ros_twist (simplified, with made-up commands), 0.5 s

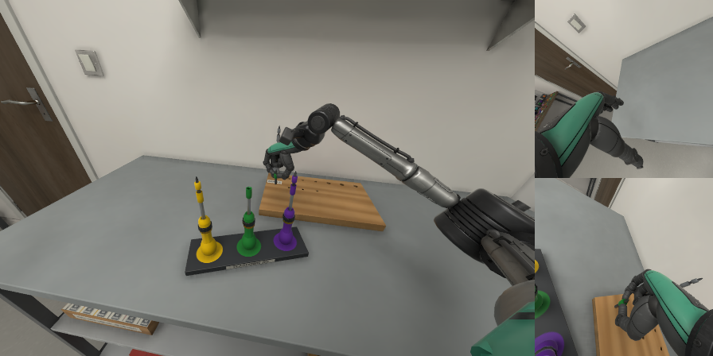R 578 -232 160, 2 1 -100, 90 43 2, 2, tips 18 34 106, 19 57 108, 7 45 63, -10 42 57, -22 42 52. L 507 329 287, 0 0 -100, -100 0 0, 96, tips 15 12 123, 21 -106 124, 4 -106 125, -13 -107 122, -28 -104 102. Base. Head -20 23. Camera 154 -32 434, 79 -32 -51, -35 -94 5

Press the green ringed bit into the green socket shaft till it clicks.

right_twist: {linear: {x: -0.136, y: 0.144, z: 0.119}, angular: {x: 0.01, y: -0.03, z: -0.01}}
right_gripper: {position: 0.000}
right_thumb: {thumb_x: 0.000, thumb_y: 0.000, thumb_z: 0.000}
right_index: {index_x: 0.000, index_y: 0.000, index_z: 0.000}
right_middle: {middle_x: 0.000, middle_y: 0.000, middle_z: 0.000}
right_ring: {ring_x: 0.000, ring_y: 0.000, ring_z: 0.000}
right_little: {little_x: 0.000, little_y: 0.000, little_z: 0.000}
left_twist: {linear: {x: 0.000, y: 0.000, z: 0.000}, angular: {x: 0.00, y: 0.00, z: 0.00}}
left_gripper: {position: 0.096}
left_thumb: {thumb_x: 0.000, thumb_y: 0.000, thumb_z: 0.000}
left_index: {index_x: 0.000, index_y: 0.000, index_z: 0.000}
left_middle: {middle_x: 0.000, middle_y: 0.000, middle_z: 0.000}
left_ring: {ring_x: 0.000, ring_y: 0.000, ring_z: 0.000}
left_little: {little_x: 0.000, little_y: 0.000, little_z: 0.000}
cmd_vel: {linear: {x: 0.000, y: 0.000}, angular: {z: 0.000}}
head: {pan: 0.00, tilt: 0.00}
